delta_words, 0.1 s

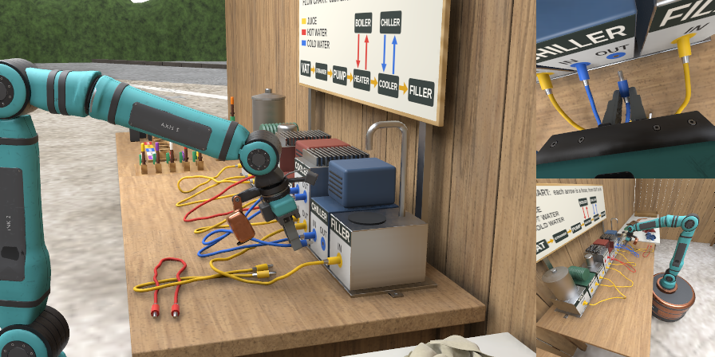R 55 473 1295, 33 94 8, 24 0 -97, 14. Base. Camera 536, 0 24 97, 100 1 0

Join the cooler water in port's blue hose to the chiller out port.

R right 13 down 5 away 3 tipaway 0 close 14 B500500500
